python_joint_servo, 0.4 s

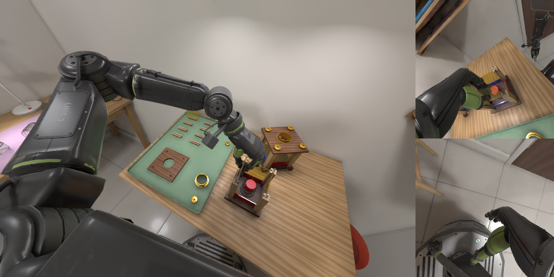R joints -35 14 -4 41 -92 8 -134, -64 -312 445, 37 52 -77, -37 -67 -64, 96, tips 15 -12 123, 21 106 124, 4 106 125, -13 107 122, -28 104 102. L joints 105 33 -103 116 112 -46 -19, 348 -7 1038, -2 2 -100, 7 100 1, 0, tips 15 -39 124, 24 -52 125, 7 -53 125, -10 -42 56, -22 -42 51. Torso joints 457. Base. Head 19 48. Camera 94 25 1424, 63 22 -74, 32 -95 0
right.servo_j([-0.613, 0.237, -0.072, 0.716, -1.606, 0.148, -2.344])
right.gripper.move(0.096)
right.move_thumb(0.015, -0.012, 0.123)
right.move_index(0.021, 0.106, 0.124)
right.move_middle(0.004, 0.106, 0.125)
right.move_ring(-0.013, 0.107, 0.122)
right.move_little(-0.028, 0.104, 0.102)
left.servo_j([1.829, 0.574, -1.803, 2.020, 1.947, -0.795, -0.328])
left.gripper.move(0.000)
left.move_thumb(0.015, -0.039, 0.124)
left.move_index(0.024, -0.052, 0.125)
left.move_middle(0.007, -0.053, 0.125)
left.move_ring(-0.010, -0.042, 0.056)
left.move_little(-0.022, -0.042, 0.051)
torso.move(0.457)
base.move(0.000, 0.000, 0.000)
head.move(0.329, 0.837)

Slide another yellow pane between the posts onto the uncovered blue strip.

right.servo_j([-0.612, 0.237, -0.071, 0.714, -1.605, 0.148, -2.348])
left.servo_j([1.755, 0.595, -1.749, 1.972, 2.036, -0.831, -0.486])
left.move_thumb(0.017, -0.053, 0.120)
left.move_index(0.022, -0.045, 0.123)
left.move_middle(0.006, -0.046, 0.122)
left.move_little(-0.021, -0.042, 0.050)
